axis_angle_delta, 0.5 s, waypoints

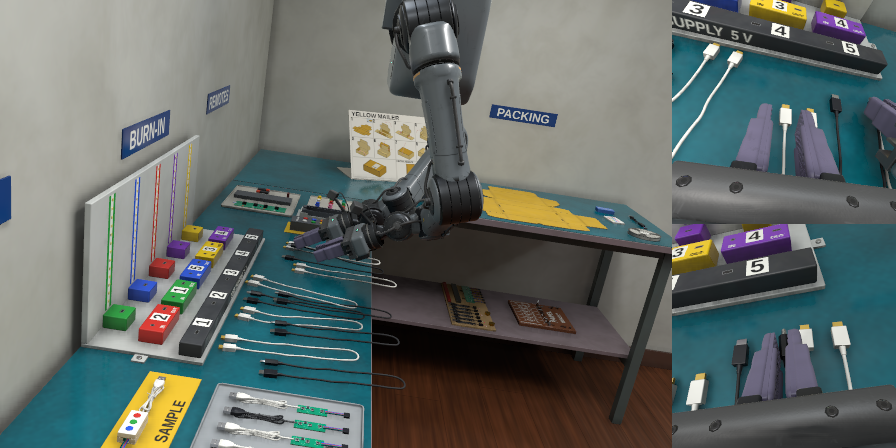R 252 -82 26, 86 0 -50, 1 -100 0, 10. L 187 68 59, 86 -9 -50, -6 -99 8, 25. Base. Camera 150 1560 605, 1 -95 -30, -99 -5 14

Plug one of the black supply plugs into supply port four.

right position: -1.7 -8.2 1.1; rotation: -0.01 -0.02 1.00 9.8; gripper: 0.0
left position: 0.2 -9.3 -2.0; rotation: 0.98 -0.08 0.18 4.3
base: 0.0 0.0 0.0
